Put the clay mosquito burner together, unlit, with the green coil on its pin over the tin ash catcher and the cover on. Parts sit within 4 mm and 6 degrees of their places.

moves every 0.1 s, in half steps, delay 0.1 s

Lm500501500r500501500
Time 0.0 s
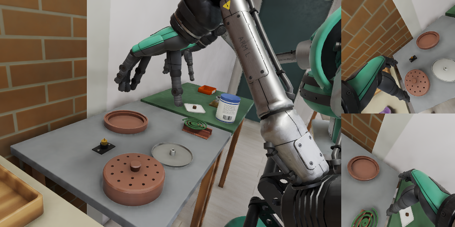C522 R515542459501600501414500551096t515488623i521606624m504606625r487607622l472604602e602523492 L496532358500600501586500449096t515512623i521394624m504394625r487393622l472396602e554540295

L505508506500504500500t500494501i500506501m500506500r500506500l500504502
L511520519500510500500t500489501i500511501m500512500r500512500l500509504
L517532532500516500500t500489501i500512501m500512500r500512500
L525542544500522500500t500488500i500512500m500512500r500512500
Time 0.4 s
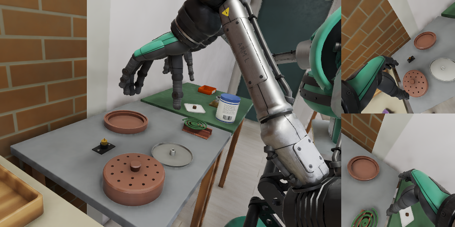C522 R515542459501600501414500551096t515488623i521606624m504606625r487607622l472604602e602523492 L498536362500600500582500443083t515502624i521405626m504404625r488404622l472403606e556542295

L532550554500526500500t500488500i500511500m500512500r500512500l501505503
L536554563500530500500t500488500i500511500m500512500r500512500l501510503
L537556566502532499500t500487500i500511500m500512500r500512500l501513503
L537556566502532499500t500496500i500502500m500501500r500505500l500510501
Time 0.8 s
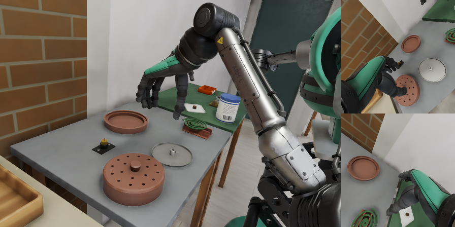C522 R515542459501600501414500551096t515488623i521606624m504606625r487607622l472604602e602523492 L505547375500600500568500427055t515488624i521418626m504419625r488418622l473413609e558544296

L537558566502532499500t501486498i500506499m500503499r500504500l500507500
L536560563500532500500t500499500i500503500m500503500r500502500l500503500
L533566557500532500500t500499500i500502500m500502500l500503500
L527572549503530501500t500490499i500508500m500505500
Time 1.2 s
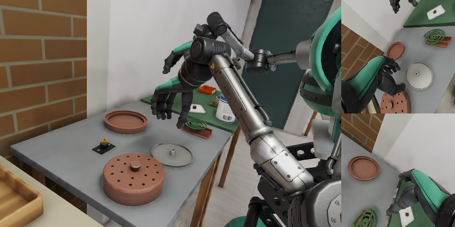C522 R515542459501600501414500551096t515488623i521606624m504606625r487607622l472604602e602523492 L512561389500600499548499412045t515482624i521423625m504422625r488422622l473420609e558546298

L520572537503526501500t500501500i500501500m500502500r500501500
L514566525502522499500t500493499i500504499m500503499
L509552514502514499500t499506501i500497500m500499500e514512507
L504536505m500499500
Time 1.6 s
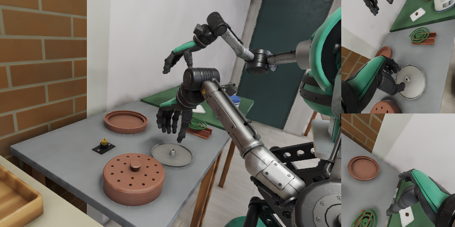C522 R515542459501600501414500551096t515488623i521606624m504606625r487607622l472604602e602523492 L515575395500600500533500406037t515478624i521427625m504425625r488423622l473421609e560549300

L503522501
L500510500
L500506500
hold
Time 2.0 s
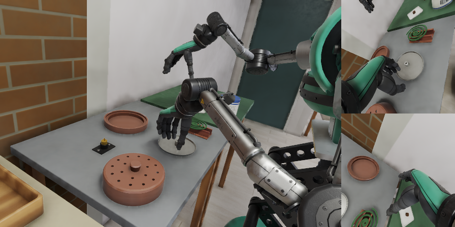C522 R515542459501600500414500551096t515488623i521606624m504606625r487607622l472604602e602523492 L515579395500600500533500406043t515482625i521424625m504424625r488423622l473421609e562549300

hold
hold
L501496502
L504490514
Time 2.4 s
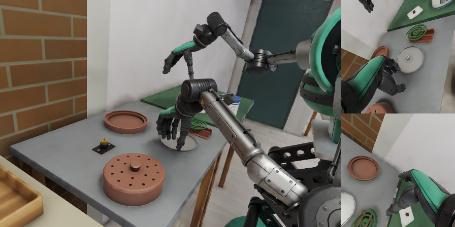C522 R515542459501600500414500551096t515488623i521606624m504606625r487607622l472604602e602523492 L515578395500600500533500406044t515482625i521424625m504424625r488423622l473421609e562550300

L508484532
L513486551
L517492565
L519500569
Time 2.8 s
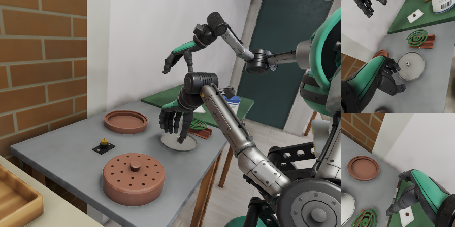C522 R515542459501600501414500551096t515488623i521606624m504606625r487607622l472604602e602523492 L518576405500600500533500406044t515482625i521424625m504424625r488423622l473421609e557553309

L518504562
L513510542
L509512524
L506510513
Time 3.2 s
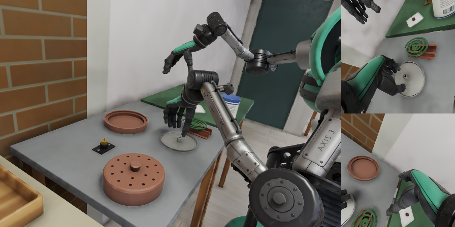C522 R515542459501600501414500551096t515488623i521606624m504606625r487607622l472604602e602523492 L521578416500600500533500406044t515482625i521424625m504423625r488423622l473421609e556557317

L502506508
hold
hold
hold
L502510499t500494500i500505500m500504500r500505500l500505500
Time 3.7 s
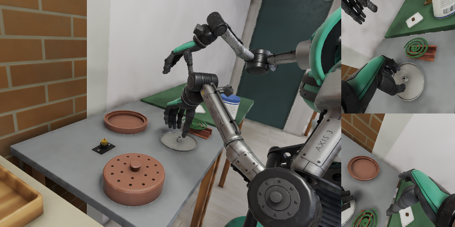C522 R515542459501600500414500551096t515488623i521606624m504606625r487607622l472604602e602523492 L521579417500600500533500406044t515482625i521424625m504423625r488423622l473421609e556557318

L503522501
L501528502i500505500m500504500r500505500l500505500
L501526502t500495500i500505500m500504500r500505500l500505500
L501522502t500496500i500505500m500504500r500505500l500505500
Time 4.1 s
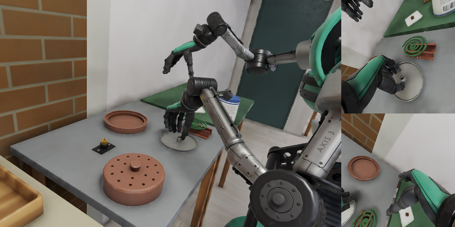C522 R515542459501600500414500551096t515488623i521606624m504606625r487607622l472604602e602523492 L521584417500600500533500406033t515477625i521429625m504428625r488428622l473427609e557558317

L500516500t500495500i500505500m500504500r500505500l500505500
L500510500t500495500i500505500m500504500r500505500l500505500
Lt500495500i500505500m500504500r500505500l500505500
Lt500495500i500505500m500504500r500505500l500505500
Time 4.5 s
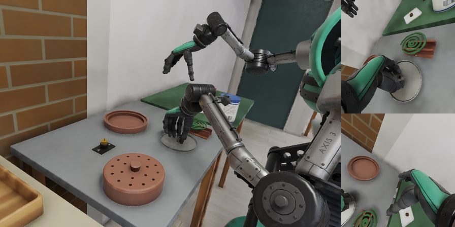C522 R515542459501600500414500551096t515488623i521606624m504606625r487607622l472604602e602523492 L521587417500600500533500406022t515471625i521436625m504433625r488435622l473433609e558558317

L502500499t500495500i500505500m500504500r500505500l500505500
Lt500495500i500505500m500504501r500505500l500505500
Lt500500499i500501500m500504501r500505500l500505500
Lt500500499m500505500r500505500l500505500
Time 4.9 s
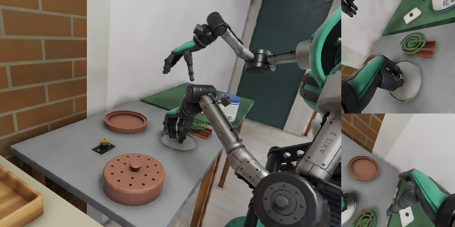C522 R515542459501600500414500551096t515488623i521606624m504606625r487607622l472604602e602523492 L521587417500600500533500406014t515467625i521439626m504437626r488441622l472439609e558558317

Li500500499m500506499r500505500l500505500
Lm500506500r500505500l500505500
Lm500505500r500505500l500504500
Li500501500m500500499r500500499l500499500
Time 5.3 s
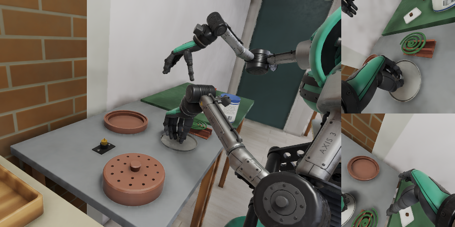C522 R515542459501600500414500551096t515488623i521606624m504606625r487607622l472604602e602523492 L521587417500600500533500406013t515469624i521439625m504443626r488447622l472445609e558558317

Lt501493498i500503499m500500498r500499500l500498500
L500498500t501488497i500505499m500501499
L500490500i500506498m500502499
L498478501t501489497m500503499
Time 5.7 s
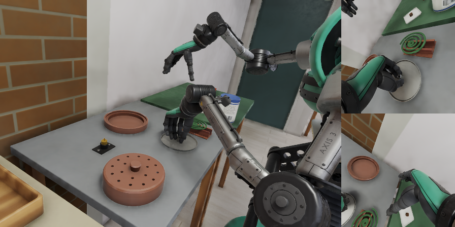C522 R515542459501600500414500551096t515488623i521606624m504606625r487607622l472604602e602523492 L521587417500600500533500406010t515466624i521439625m504443625r488447622l472444609e558558317

L491464504i499508497m500504498l500501500
L478456510
L456456518i499508498
L434460529t501489497
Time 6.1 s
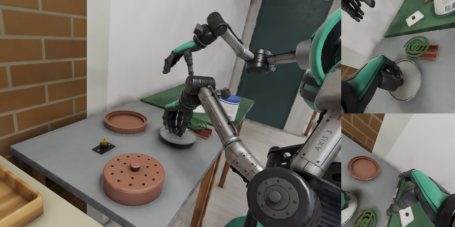C522 R515542458501600501414500551096t515488623i521606624m504606625r487607622l472604602e602523492 L518579418500600500533500406009t515466624i521439625m504444625r488447622l472445609e553557321

L418468536t501487496i499509497m501504499
L410476540t501486496i499511497
L408486540t501485495i499511496m501505498
L406494539m500505498
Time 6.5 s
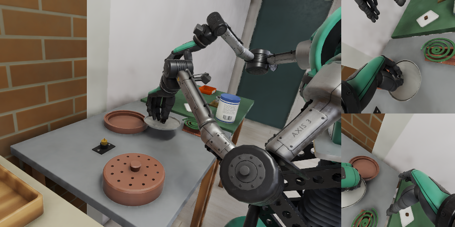C522 R515542459501600501414500551096t515488623i521606624m504606625r487607622l472604602e602523492 L499573426500600500533500406009t515465624i521439626m504444625r488447622l472445609e542553334

L406502539
L410506540
L421514534
L436520528
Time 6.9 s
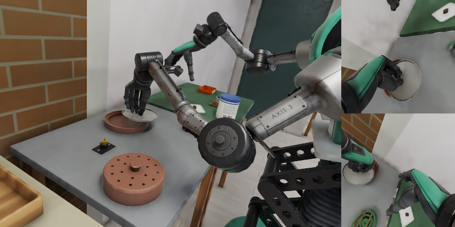C522 R515542459501600501414500551096t515488623i521606624m504606625r487607622l472604602e602523492 L480573434501600500533500406009t514465624i521439625m504444625r488447622l472445609e534546347

R502498499 L459522517
L477520508
L491514504
L495508503t501490497i500508497m500502499
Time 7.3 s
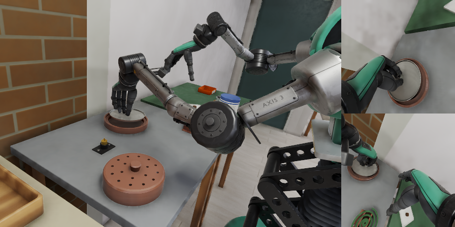C522 R515542458501600501414500551096t515488623i521606624m504606625r487607622l472604602e602523492 L472578437500600500533500406009t514465624i521439625m504444625r488447622l472445609e532544352

hold
hold
hold
L503504496505500502500
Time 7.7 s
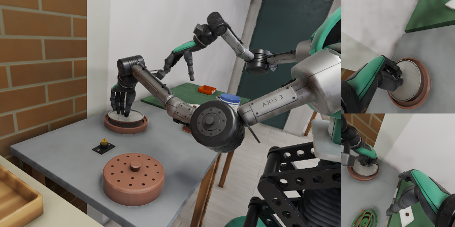C522 R515542459501600500414500551096t515488623i521606624m504606625r487607622l472604602e602523492 L471579437500600500533500406009t514466624i521439625m504444625r488447622l472445609e532544352

L504508494510500502500
L502510495
L502512499503500501500
L501514502
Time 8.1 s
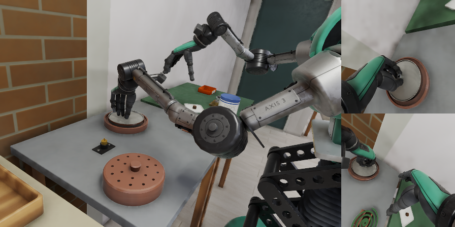C522 R515542458501600501414500551096t515488623i521606624m504606625r487607622l472604602e602523492 L471580437499600504533505406009t514466624i521439625m504444625r488447622l472445609e534546350

L500516500
L500516500
L502514499
L502510499
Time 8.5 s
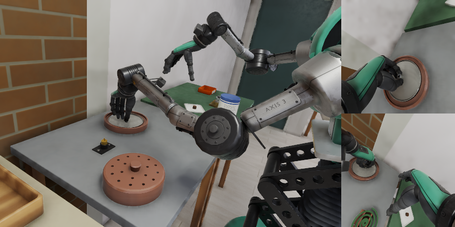C522 R515542459501600500414500551096t515488623i521606624m504606625r487607622l472604602e602523492 L471584437499600505533505406009t514466624i521439625m504444625r488447622l472445609e535547350

L500506500
hold
Li499509498m501503499
Lt501488496i499510497m501504498
Lt502486495
Lt501489496i500508497
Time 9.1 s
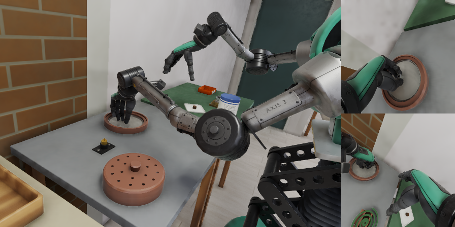C522 R515542458501600500414500551096t515488623i521606624m504606625r487607622l472604602e602523492 L471585437498600505533505406010t514466624i521439625m504444625r488447622l472445609e535547350

Lt500496499i500503499m500501500
L500500500t500501500i500499500m500499500r500499500l500499500
L500496500t500501500i500498500m500498500r500498500l500498500
L500494500t500502500i500498500m500498500r500497500l500497500
L500486500t500502500i500498500m500497500r500497500l500497500
L500476500t500505500i500495500m500493500r500493500l500493500
L500466500t501510500i500490500m500488500r500484500l500485500
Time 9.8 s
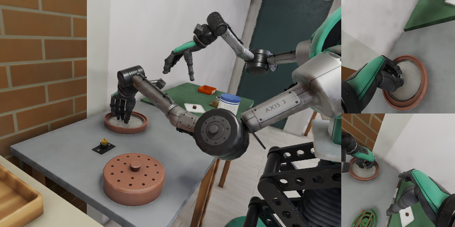C522 R515542459501600500414500551096t515488623i521606624m504606625r487607622l472604602e602523492 L471583437498600505533505406015t514469624i521436626m504441625r488443622l472442609e534547350

L500458496t501514500i500487500m500484500l500482500
L497456479t501511500i500491500
L492458460497500499500r500492500l501492500
L488466435
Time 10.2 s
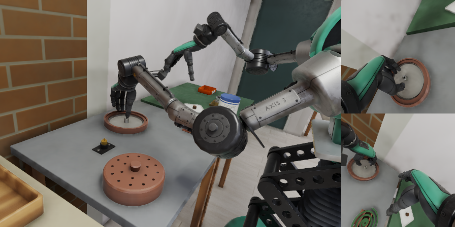C522 R515542459501600500414500551096t515488623i521606624m504606625r487607622l472604602e602523492 L471575434498600505533505406043t515482624i521424626m504425625r488428622l472424609e533545346

L482476418497500499500
L481488407496500497500
L480494405496500497500
L481500407496500500500
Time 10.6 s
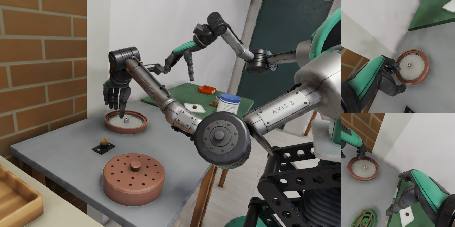C522 R515542458501600500414500551096t515488623i521606624m504606625r487607622l472604602e602523492 L468570416499600503533503406045t515483624i521424626m504424625r487423622l473421610e533544334

L481506412496500500500
L484512423
L487516438497500499500
L491516458
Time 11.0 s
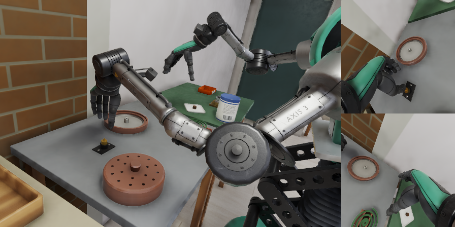C522 R515542458501600500414500551096t515488623i521606624m504606625r487607622l472604602e602523492 L464572398499600501533501406045t515483624i521424626m504424625r487423622l473421610e535544324

L494516477
L498512490
L499508494
hold
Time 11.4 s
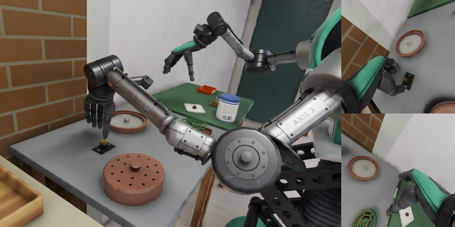C522 R515542459501600500414500551096t515488623i521606624m504606625r487607622l472604602e602523492 L463575393500600500533500406045t515483624i521424626m504424625r487423622l473421610e536544322

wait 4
L501498502
hold
hold
L502500499
hold
Lt500497500i500503500m500503500r500503500l500501500
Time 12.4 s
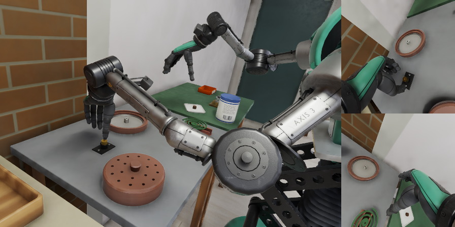C522 R515542458501600500414500551096t515488623i521606624m504606625r487607622l472604602e602523492 L463575393500600500533500406045t515483624i521424626m504424625r487423622l473421610e536544322

L502510499t500495500i500506500m500505500r500506500l500503500
L503522501502500499500
L503528501t500496500i500506500m500505500r500506500l500503500
L500528500t500497500i500506500m500505500r500506500l500503500
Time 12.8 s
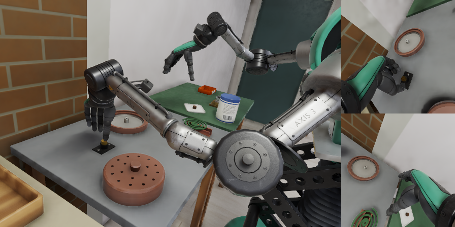C522 R515542458501600500414500551096t515488623i521606624m504606625r487607622l472604602e602523492 L464579393500600501533500406035t515479624i521429626m504428625r487429622l473424610e537545322

L500524500t500497500i500506500m500505500r500506500l500503500
L500516500t500497500i500506500m500505500r500506500l500504500
L502510499t500497500i500506500m500505500r500506500l500504500
L502506499t500497500i500506500m500505500r500506500l500504500
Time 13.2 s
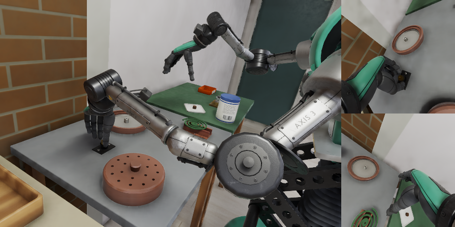C522 R515542459501600500414500551096t515488623i521606624m504606625r487607622l472604602e602523492 L463583393500600501533501406025t515476624i521436626m504434625r487436622l473428610e538546322

Lt500497500i500506499m500505500r500506500l500505500
Lt500496500i500506499m500505500r500506500l500505500
Lt500496500i500506500m500505500r500506499l500505500
Lt500496500i500501500m500505500r500506499l500506500
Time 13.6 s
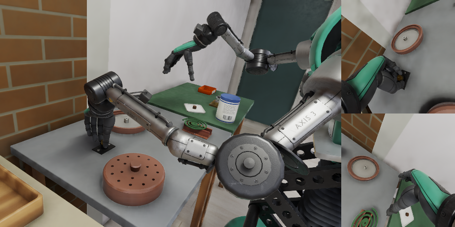C522 R515542459501600500414500551096t515488623i521606624m504606625r487607622l472604602e602523492 L464584393500600501533501406016t515472624i521442625m504440625r487443622l473434610e538546322

Lt499496500i499499500m500505500r500505500l500506500
Lt500499500i499503499m500501499l500507500
Lt500494498i499507498m500502498l500509500
Lt501488496i500511496m500504497
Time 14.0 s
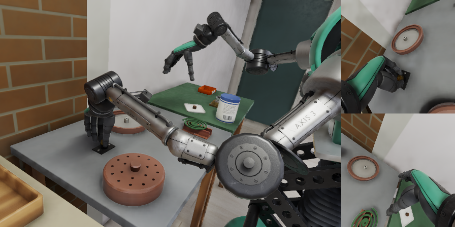C522 R515542459501600500414500551096t515488623i521606624m504606625r487607622l472604602e602523492 L464584393500600501533501406013t515470624i521443626m504442626r487449622l472441610e538546322

Lt501484495i499512496m500506497
hold
L500498500m501507498
L499490498
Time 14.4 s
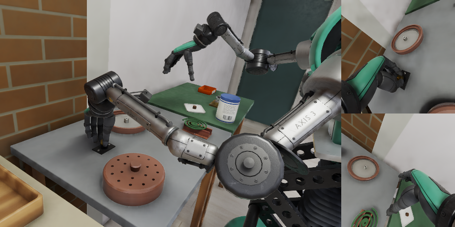C522 R515542459501600500414500551096t515488623i521606624m504606625r487607622l472604602e602523492 L464584393500600501533501406010t515467624i521444626m503442625r487449622l472447610e538546322

L499480498t502486496i500512496m501507497
L500468500t502488496i500511496e497496504
L501460502t502486496i499512496e494496505
L505458515t501491497i499508497m500504498
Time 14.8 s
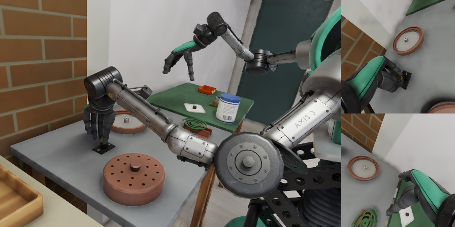C522 R515542458501600500414500551096t515488623i521606624m504606625r487607622l472604602e602523492 L463579393500600501533501406009t515468624i522445626m504443625r487449622l472447610e537545323

L507464534t501490497
L513468560
L519476579i499507497
L523486593
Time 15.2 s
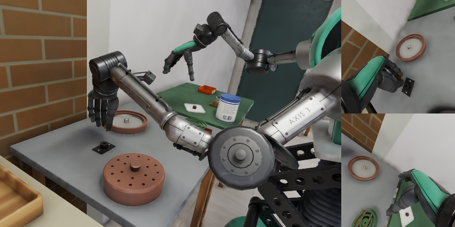C522 R515542458501600501414500551096t515488623i521606624m504606625r487607622l472604602e602523492 L465571402500600501533500406010t515469624i521445626m504443625r487449622l472447610e534545329

L521494598
L522500600
L522506595500500500500t501489497
L519512584t501487496i500509497
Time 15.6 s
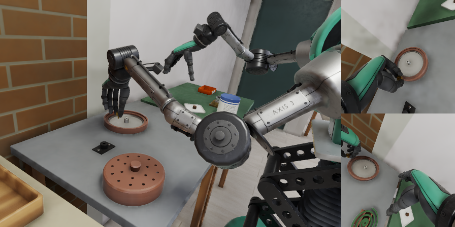C522 R515542459501600501414500551096t515488623i521606624m504606625r487607622l472604602e602523492 L470571424500600500533500406010t515469624i521445626m504443625r487449622l472447610e532544344

L515516570t501485496m500504498
L510518546t501484495i499510496m500505498
L507516525t502484495i499511496m500507497r500502500l500502500
L503512512t501487497i499510497m501507498
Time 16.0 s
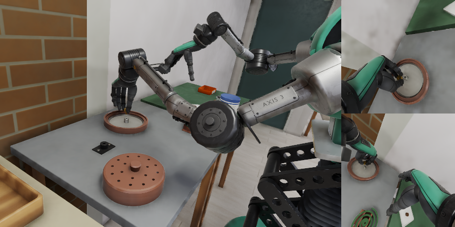C522 R515542459501600501414500551096t515488623i521606624m504606625r487607622l472604602e602523492 L472574437500600500533499406009t515467624i521445626m504442626r487449622l472447610e532544352

L503508505t501490497i499509497m501506498
Li498508497
Lt501489497
Lt502488497i499507498
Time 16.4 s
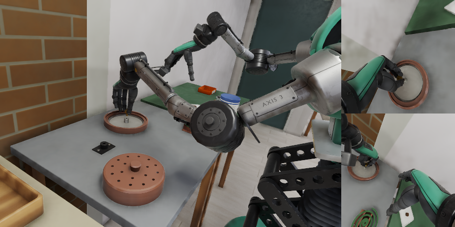C522 R515542459501600500414500551096t515488623i521606624m504606625r487607622l472604602e602523492 L473576438500600500533500406009t515468624i521447626m504443626r487451622l472449610e533544352

hold
hold
hold
L498502496504500500500
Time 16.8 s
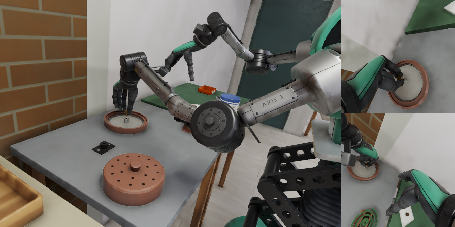C522 R515542459501600500414500551096t515488623i521606624m504606625r487607622l472604602e602523492 L473576438500600500533500406009t516468624i521446626m504443626r487451622l472449610e533544352

L497506495509500500500
L498508496
L499508498
L500508500
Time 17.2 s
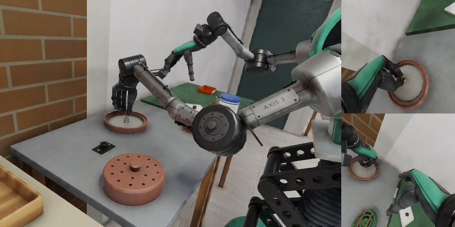C522 R515542458501600501414500551096t515488623i521606624m504606625r487607622l472604602e602523492 L472577438500600504533504406009t516468624i521446626m504443626r487451622l472449610e534545351

L500508500
L500508500
L500510500i499508496
L500510500t500486495i499509496m500506497
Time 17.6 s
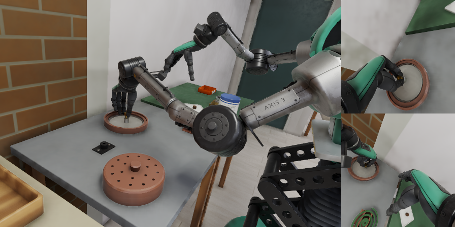C522 R516542458501600501414500551096t515488623i521606624m504606625r487607622l472604602e602523492 L472578438500600504533504406008t516468624i521446626m504443626r487451622l472449610e534546351

Lt500484495i499510496
hold
L501508497
hold
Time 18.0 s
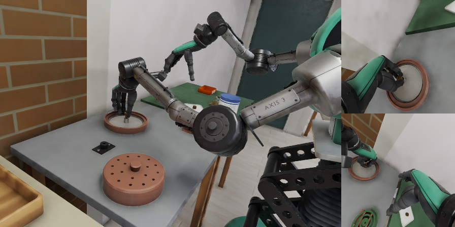C522 R516542458501600500414500551096t515488623i521606624m504606625r487607622l472604602e602523492 L472579438500600504533504406008t516467624i522446626m503444625r487451622l472449610e534546351

hold
L499500498501500497500
L499494498502500495500
L497488499507500490500
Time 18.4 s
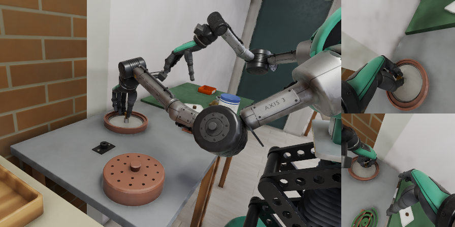C522 R516542459501600500414500551096t515488623i521606624m504606625r487607622l472604602e602523492 L472578438501600505533504406008t516467624i522446626m503443625r487451622l472449610e534546351

L498486501512500488500t500490497i499507497m501505498
L500490500512500488500
L500494500510500489500
L500496500507500492500t500489497
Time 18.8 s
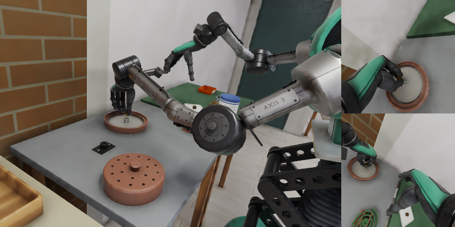C522 R515542458501600500414500551096t515488623i521606624m504606625r487607622l472604602e602523492 L472576438509599512533509406008t515468624i521446626m504443626r487451622l472449610e533545351

hold
hold
hold
L500502500501500502500
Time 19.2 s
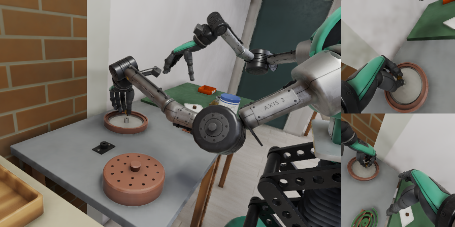C522 R515542459501600500414500551096t515488623i521606624m504606625r487607622l472604602e602523492 L472576438511598515534510406009t515468624i521446626m504443626r487451622l472449610e534545351

L500504500502500504500
L502504499
L502506499
L500508500
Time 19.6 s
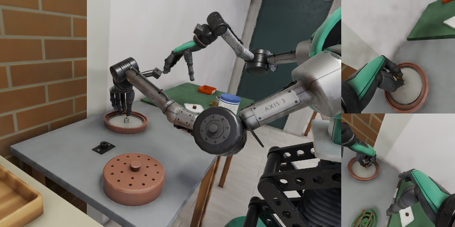C522 R515542459501600500414500551096t515488623i521606624m504606625r487607622l472604602e602523492 L472577438510598515533511406009t515468624i521446626m504443626r487451622l472449610e534546351

L500510500
L500508500
L502508499
Lt500487496m500506498
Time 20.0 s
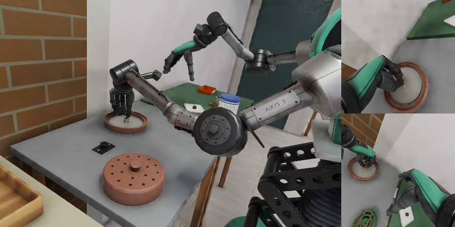C522 R516542458501600501414500551096t515488623i521606624m504606625r487607622l472604602e602523492 L472578438510598516534512407008t515468624i521447626m504443625r487451622l472449610e534546351

Lt501485495i499508497
Lt501483495i499509497
Lm501507497
hold
